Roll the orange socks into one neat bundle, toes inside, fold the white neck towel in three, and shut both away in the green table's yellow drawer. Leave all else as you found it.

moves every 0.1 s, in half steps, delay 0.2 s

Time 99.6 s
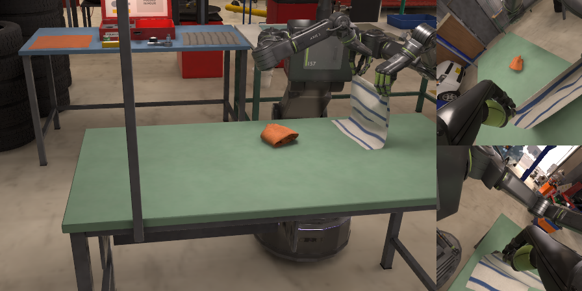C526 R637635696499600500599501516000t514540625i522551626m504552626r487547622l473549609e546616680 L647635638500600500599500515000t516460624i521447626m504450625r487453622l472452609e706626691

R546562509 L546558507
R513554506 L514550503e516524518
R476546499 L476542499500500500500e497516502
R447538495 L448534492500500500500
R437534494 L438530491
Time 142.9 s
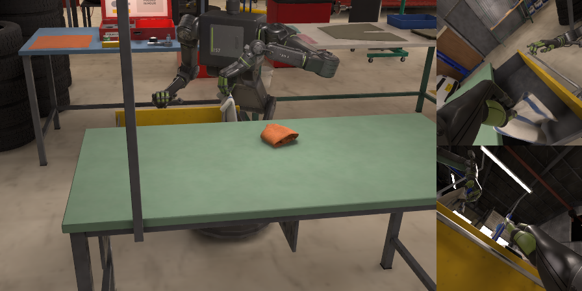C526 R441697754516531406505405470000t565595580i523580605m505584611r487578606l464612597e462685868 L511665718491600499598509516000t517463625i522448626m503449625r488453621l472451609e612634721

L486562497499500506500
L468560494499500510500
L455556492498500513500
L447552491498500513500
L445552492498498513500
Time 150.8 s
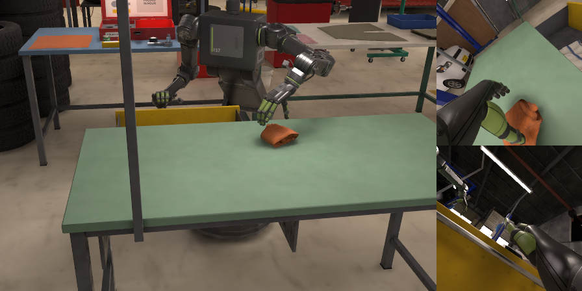C526 R441697754516531406505405469000t565595580i523580605m505584611r487578606l464612597e462684868 L553663644500600500591500541096t515510623i521398625m504396626r487396621l472400604e606631717

L511548503
L506540501
L502534499e502506503
L498526501
L498516501
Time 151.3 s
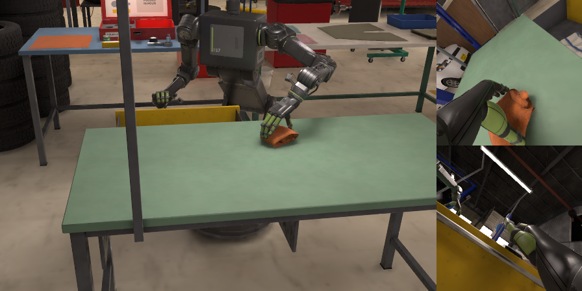C526 R441697754516531406505405469000t565595580i523580605m505584611r487578606l464612597e462684868 L557677644500600500591500541096t515512623i521396625m504394625r487393621l472399604e608637719

L498508501
hold
hold
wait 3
L500500500t500491502i500510501m500509500r500510500l500509504
L500502500t500488502i500512501m500512500r500513500l500511505
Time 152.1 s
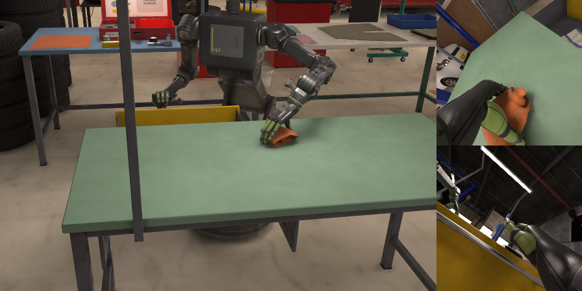C526 R441697754516531406505405469000t565595580i523580605m505584611r487578606l464612597e462684868 L557681644501600500591499541096t515512623i521396625m504394625r487393621l472399604e608637719

Lt500485501i500512500m500512500r500512500l500512504
Lt500489500i500510499m500512500r500512500l500513501
Lt500491499i500511499m500512500r500513500l500512500
Lt500489500i500512500m500512500r500512500l500511500
L498500501t500488500i500513500m500512500r500512500l500512500
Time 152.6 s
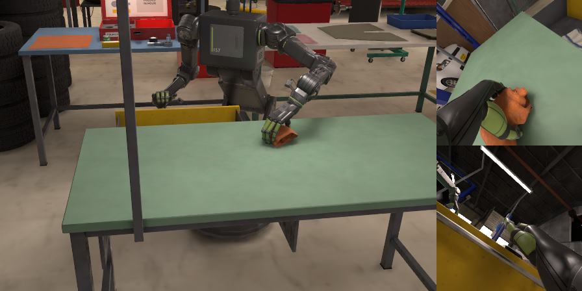C526 R441697754516531406505405470000t565595580i523580605m505584611r487578606l464612597e462684868 L557681644500600500591500541072t515496625i521411625m504408625r487410621l473417609e608637719

Lt500488500i500513500m500512500r500512500l500512500
Lt500490500i500512500m500512500r500512500l500510500
Lt500490500i500511500m500512500r500512500l500505500
Lt500490500i500510500m500511500r500505500
Lt500489500i500505500m500510500r500505500
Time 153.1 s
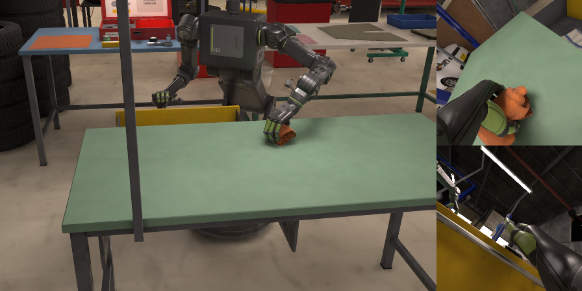C526 R441697754516531406505405470000t565595580i523580605m505584611r487578606l464612597e462684868 L557681644500600500591500541040t515482625i521429625m504426625r487429622l473434609e608637719

Lt500490500i500505500m500505500r500504500
Lt500494499m500504500
L498502501t501492498i500504499r500507500l500505500
Lt502479493i499511496m500506498r500506500l500506500
Lt503469489i499516495m500508497
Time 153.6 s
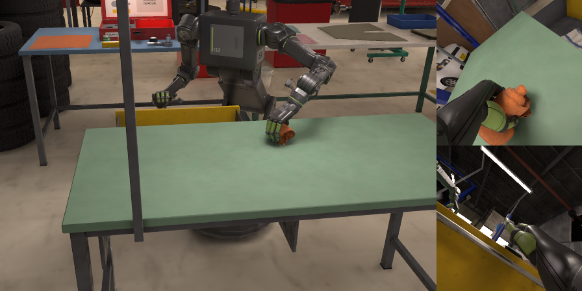C526 R441697754516531406505405470000t565595580i523580605m505584611r487578606l464612597e462684868 L557681644501600500591499541022t515474625i521436626m504436625r487437622l473435609e608637719

Lt502475491i499513496
Lt502481493i500511497m500505498
Lt501484495i500510497r500503500l500501500
Lt501488496i500508498m501504499
Lt500491498i500506499l500502500
Lt500494499i500505499m500503500r501503499
Lt500496499i500504499
Lt500496499i500503499m500502500l500501500
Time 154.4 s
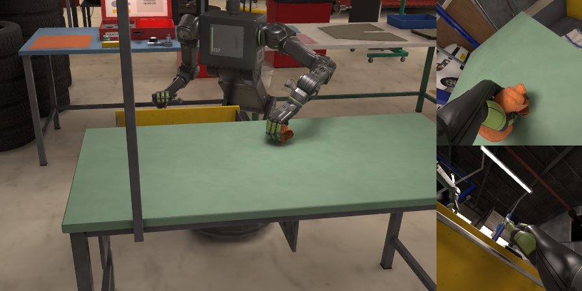C526 R441697754516531406505405470000t565595580i523580605m505584611r487578606l464612597e462684868 L557681644500600500591500541012t516467624i521440625m504439625r487442622l472442609e608637720

Lt500497499l500501500
Lt499497500i500502500
Lt499497500r500502500
Lt499497500
Ll500501500
Lr500502499
L498500501
L498488504
L499472506
L497450511r500502500
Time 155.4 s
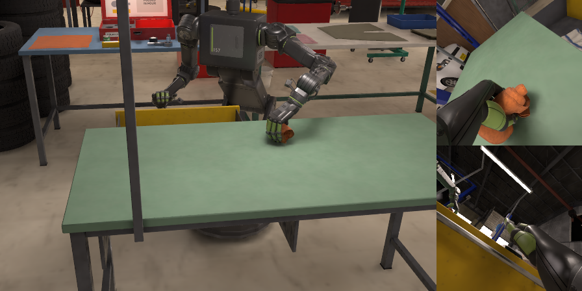C526 R441697754516531406505405470000t565595580i523580605m505584611r487578606l464612597e462684868 L557681645501600500591499541015t515470625i521439626m504440625r487445622l472444609e608637720

L497434514
L495428515
L496432517
L498444513
L498460508
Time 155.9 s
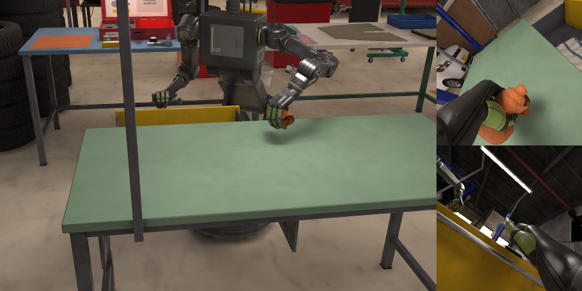C526 R441697754516531406505405470000t565595580i523580605m505584611r487578606l464612597e462684868 L557666648500600500591500541016t515470625i521439626m504440625r487446622l472444609e610633720

L498480504
L497492502
hold
hold
hold
hold
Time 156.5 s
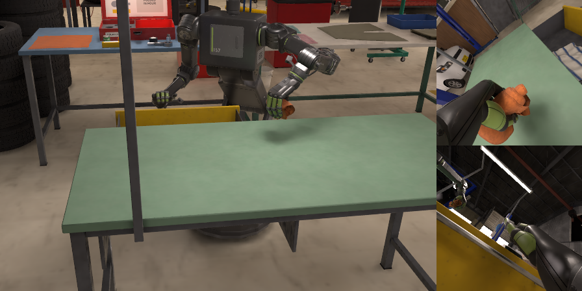C526 R441697754516531406505405469000t565595580i523580605m505584611r487578606l464612597e462684868 L556660649500600500591500541016t515470625i521439626m504440625r487446622l472444609e611630720

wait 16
L479498511500502500500
L455498523498504501500
L430498534499504503500e495500496
L411498543499504503500
L402496547499506503500
L400498548499506503500
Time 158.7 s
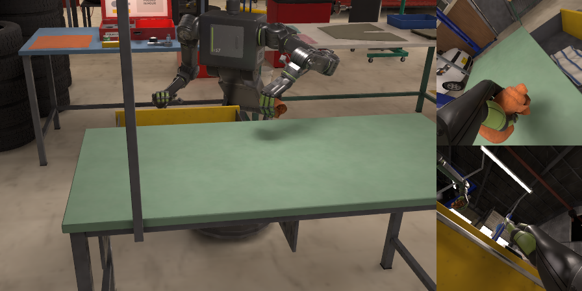C526 R441697754516531406505405470000t565595580i523580605m505584611r487578606l464612597e462685868 L548660653499600500592501539016t515470625i521439626m504440625r487446622l472444609e610631720

L402498547499506503500
L402498547499506503500
L403498548499506503500
L405498547499506503500
L404498546499506503500
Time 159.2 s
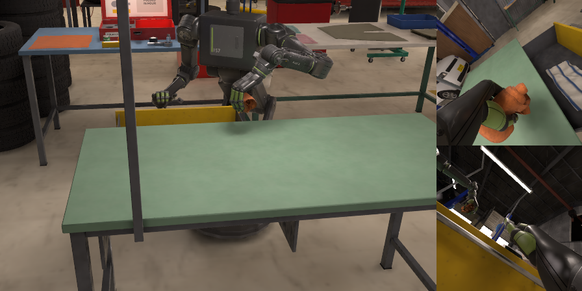C526 R441697754516531406505405469000t565595580i523580605m505584611r487578606l464612597e462685868 L521660666497600499594503533016t515470625i521439626m504440625r487446622l472444609e602633715

L402498547499506503500e442500479
L402496547498506504500
L405498547498506504500
L405498547499506503500
L404498546499506503500
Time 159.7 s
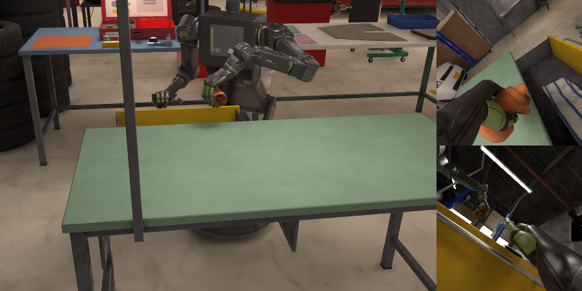C526 R441697754516531406505405469000t565595580i523580605m505584611r487578606l464612597e462685868 L497660677495600499596505528016t515470625i521439626m504440625r487446622l472444609e587634709

L404498546499506503500
L405498547499506503500
L405498547499506503500
L405500547499508506500e420492505
L405506547499508506500e419494510
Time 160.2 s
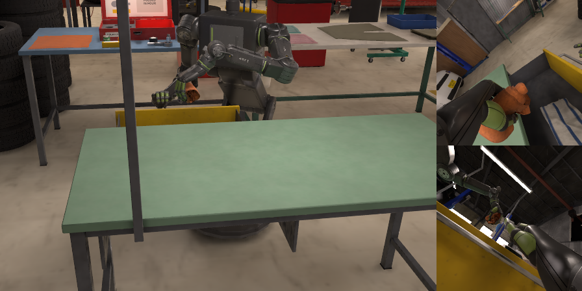C526 R441697754516531406505405469000t565595580i523580605m505584611r487578606l464612597e462685868 L467660690493600499597507522016t515470625i521439626m504440625r487446622l472444609e565635707

L409518543499506503500
L422544534499504503500
L439570526
L459590514
L474600504
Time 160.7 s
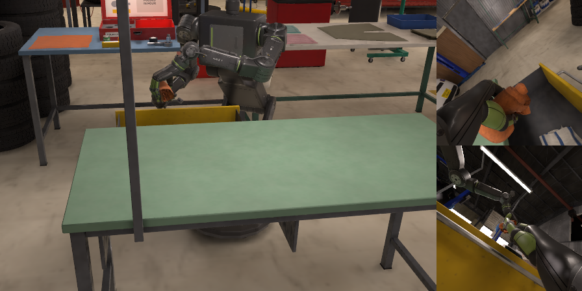C526 R441697754516531406505405469000t565595580i523580605m505584611r487578606l464612597e462685868 L444663701491600499598510517015t515470625i521439626m504440625r487446622l472444609e544636710

L482604502
L482604502
L480602503
L479604504e472528527
L479604504501500502500e466508521
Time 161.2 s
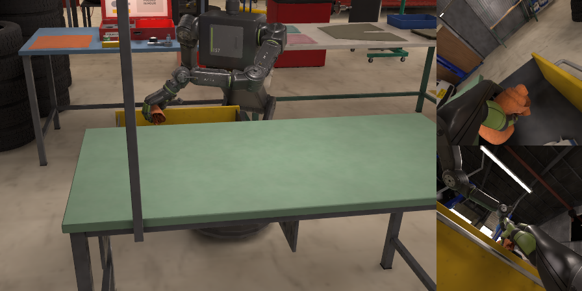C526 R441697754516531406505405469000t565595580i523580605m505584611r487578606l464612597e462685868 L434689704490599498598510516015t515470625i521439626m504440625r487446622l472444609e537649717

L481598500e460508527
L483574499
L486552500
L487538498
L487534498
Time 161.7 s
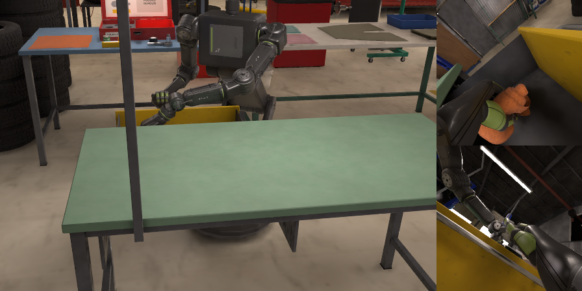C526 R441697754516531406505405469000t565595580i523580605m505584611r487578606l464612597e462684868 L428718704490599499598510516015t515470625i521439626m504440625r487446622l472444609e527654725

L489526497
L493520500
L497508499
hold
hold
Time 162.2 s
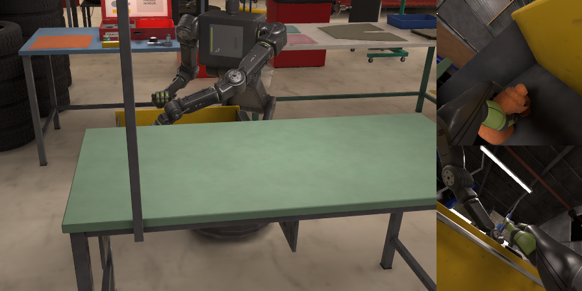C526 R441697754516531406505405470000t565595580i523580605m505584611r487578606l464612597e462684868 L425727703490599498598510516015t515470625i521440626m504440625r487446622l472444609e519657733

hold
hold
hold
L504498500
hold
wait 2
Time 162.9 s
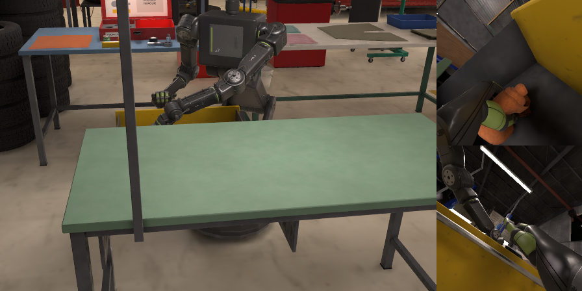C526 R441697754516531406505405470000t565595580i523580605m505584611r487578606l464612597e462684868 L425728703490599498598510516015t515470625i521440626m504440625r487446622l472444609e519657734

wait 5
L502496499
L502494499t499502500i500497501m500496501r500494501l499495501
L502492499t499517501i500481502m500480502r499477503l497479502
Lt499531500i500467501m500467501r500465501l499464499
L503494501t500531499i499471499r501465499
L501490502i500479497m500483498l502478494
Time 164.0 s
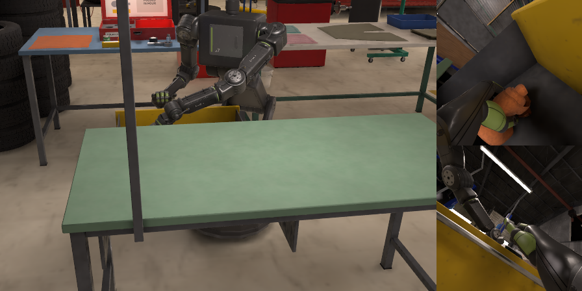C526 R441697754516531406505405470000t565595580i523580605m505584611r487578606l464612597e462684868 L425727703490599498598511516035t515479626i521429628m504429627r487433625l470432611e519657733

R501498502 L502482499i500491498m500490498r501488497l502489496
R500500504 L502474499t500502499
R501502509 L502462499
R500502512498500501500 L503450501
R500502512497500499500 L506438501
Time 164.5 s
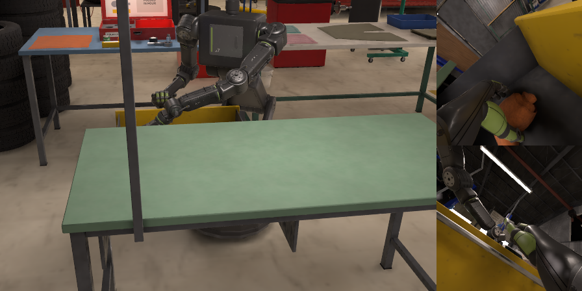C526 R441698755516531406505405470000t565595580i523580605m505584611r487578606l464612597e462684868 L425723703490599498598511516088t515505624i521402626m504402625r488402621l472402605e521656731

R500502512 L509428499e523466462
R500502512 L514412500e529456456
R498502513498500501500 L518400503
R498502513497500499500 L520394502499500498500
R500504512497500499500 L522394501
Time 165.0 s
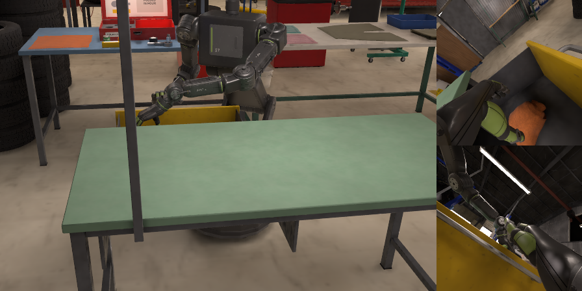C526 R440698758516530406505404471000t565595580i523580605m505584611r487578606l464612597e463684869 L426706703489599498598511516088t515505624i521402626m504402625r488402621l472401605e528648721

R499504510 L527396502
R499506510497500499500 L536402501e536450471
R501506509 L557418497500498500500
R501508509497500499500 L580436493502494499500
R501508506 L595456490502492499500
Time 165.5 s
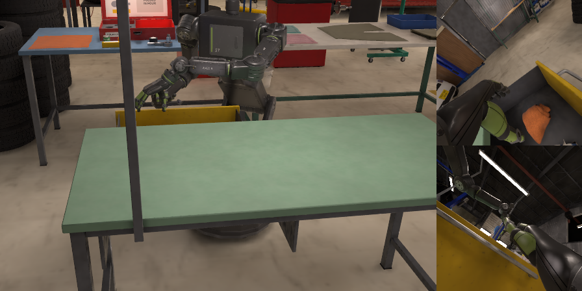C526 R440700761516527405504404473000t565595580i523580605m505584611r487578606l464612597e464683870 L433678704490599498598511516088t515505624i521402626m504402625r488402621l472401605e537636712

R500508504498500501500 L601470489500492500500
R500510504498500501500 L604478490502492499500
R500512504497500499500 L604480490502492499500e598484491
R499512503 L606480488501492497500e598486498
R500510500498500501500 L605480487501492497500e598488505
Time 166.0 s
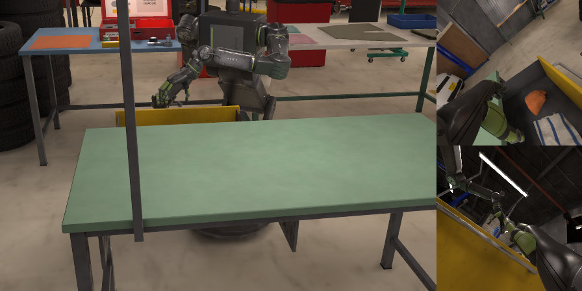C526 R440703763516525404504403475000t565595580i523580605m505584611r487578606l464612597e465684869 L460666702490599497597511524088t515505624i521402626m504402625r488402621l472401605e561631706

R502512499498500501500 L603478488502492499500e597490513
R502512499 L603478488502492499500e599484519
R500510500497500499500 L604480490501492497500e598486526
R500510500 L604480490501492497500e591486533
R500512500 L601478489502492499500
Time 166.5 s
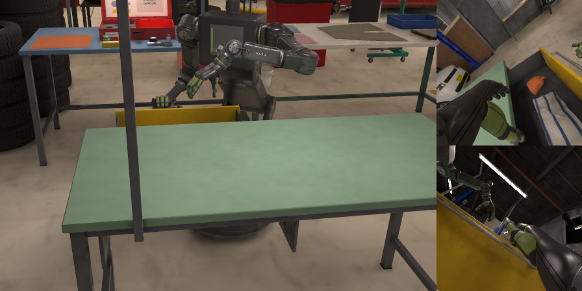C526 R440706763516523404504403477000t565595580i523580605m505584611r487578606l464612597e465685867 L488660699491600497594510531088t515505624i521402626m504402625r488402621l472401605e588627708

R500514500 L601478489502492499500
R499514498499500498500 L601478489501492497500
R501510497497500499500 L597478489501492497500
R500508500 L579484491502494499500
R500508500 L558488495500496500500
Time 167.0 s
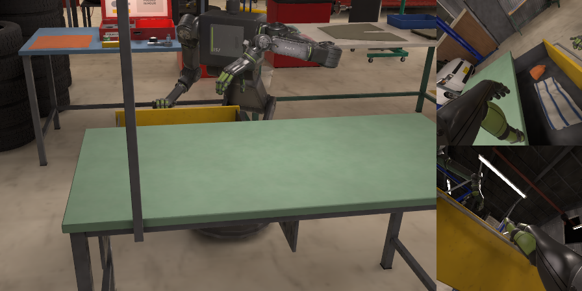C526 R440709763516522404503402478000t565595580i523580605m505584611r487578606l464612597e465687864 L514655697492600496592509538088t515505624i521402626m504402625r488402621l472401605e613624720

L528494496
hold
hold
hold
hold
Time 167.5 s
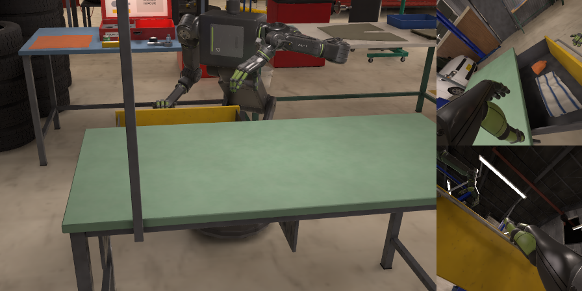C526 R440711763516521404504402479000t565595580i523580605m505584611r487578606l464612597e466687863 L527652696492600496591509541088t515505624i521402626m504402625r488402621l472401605e623622729

hold
hold
R499500498 L496500498
hold
L497500499
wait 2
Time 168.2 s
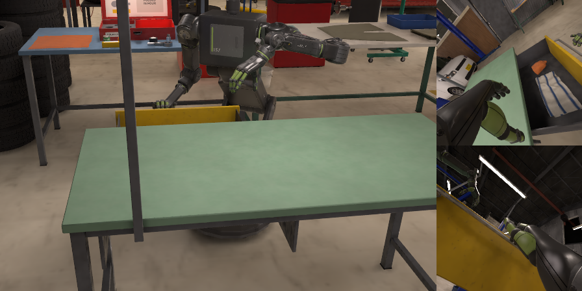C526 R440711763516521404504402479000t565595580i523580605m505584611r487578606l464612597e465687863 L527652696492600496591509541088t515505624i521402626m504402625r488402621l472401605e623622729

R499500491
R500500481497500499500
R504500469e496514482
R507502458497500499500e494516475
R507500439e496520460
R511502415500500500500e496524444
R516502396e494526433
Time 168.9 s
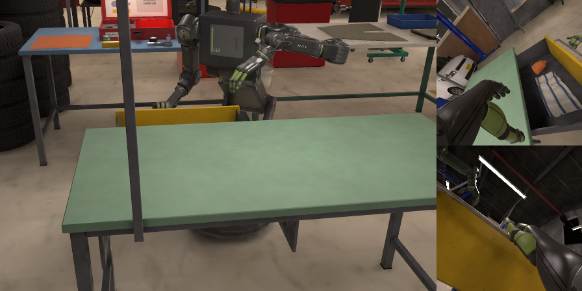C526 R441711758516520403503402481000t565595580i523580605m505583610r487578606l464612597e465690859 L527652696492600496591509541088t515505624i521402626m504402625r488402621l472401605e623622729

R516504393503500501500e494522430 L499502494502500499500
R516502396e493520429 L500502496
R515502399504500500500e493516429
R515502399e493514424
R515502399504498500500e494510422
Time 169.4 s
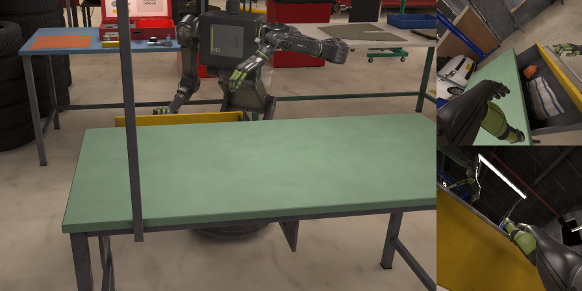C526 R444711736515515402503401485000t565595580i523580605m505581607r487578606l464612597e464696843 L526652696492600496591509541088t515505624i521402626m504402625r488402621l472401605e622622728

R517502398503498501500e492508418
R516502396503500501500e492502415
R517502398e492496415
R517500398504500500500e483492416
R515500403e477488420
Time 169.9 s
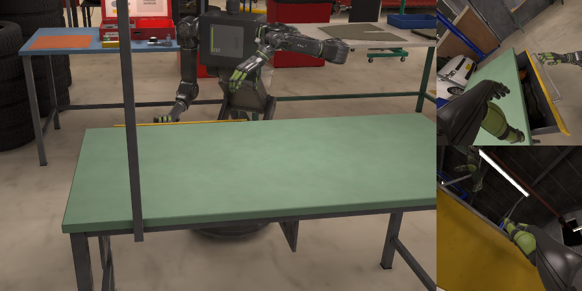C526 R448711713516513402502401487000t565595580i523580605m505581607r487578606l464612597e463698822 L527652696492600496591509541088t515505624i521402626m504402625r488402621l472401605e622622728

R513502412e475484426
R511502427506498501500e478484438
R508502445e485486453
R507500458e489490467
R505500466e491492475
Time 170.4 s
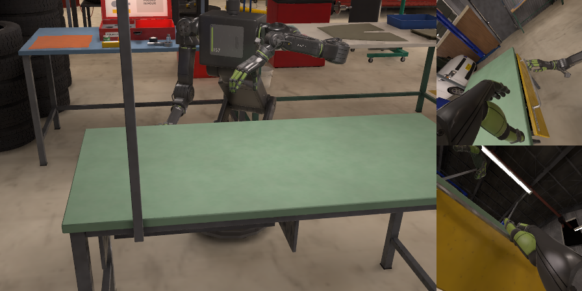C526 R451711693516512402502401488000t565595580i523580605m505581607r487578606l464612597e458695803 L527652696492600496591509541088t515505624i521402626m504402625r488402621l472401605e623622728

Re494494483
R503500482
hold
L499500498
hold
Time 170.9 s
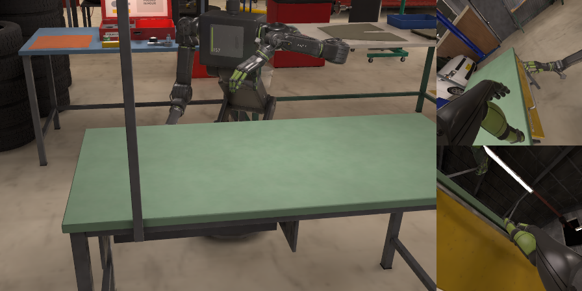C526 R452711688516512402502401488000t565595580i523580605m505580607r487578606l464612597e457693798 L527652696492600496591509541088t515505624i521402626m504402625r488402621l472401605e623622728

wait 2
R504502483
R503502482
R503500479
R503500479
R503500479
R503500479e492496486
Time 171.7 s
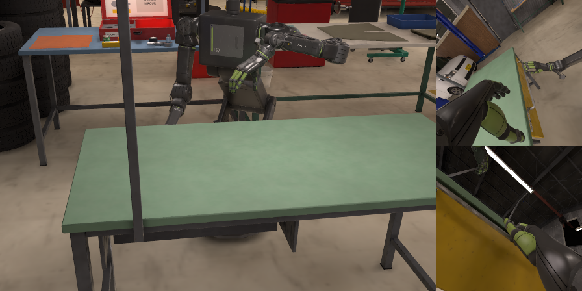C526 R452711687516512402502401488000t565595580i523580605m505580607r487578606l464612597e457693797 L527652696492600496591509541088t515505624i521402626m504402625r488402621l472401605e623622728

R503500479e492494486
R503500479e495494484
R503502479e498494485
R504502476e498496485
R503500475e495494484
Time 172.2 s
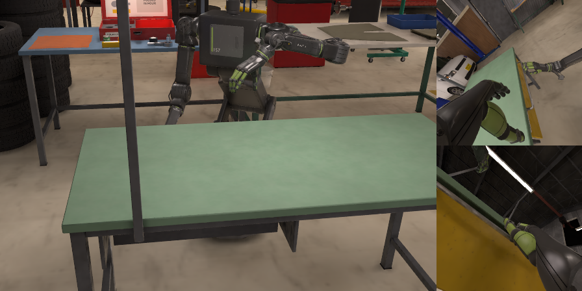C526 R452711686516512402502401488000t565595580i523580605m505580607r487578606l464612597e456692795 L527652696492600496591509541088t515505624i521402626m504402625r488402621l472401605e623622728

R505500474e492492484
R499502498504500500500e503504508
hold
hold
hold
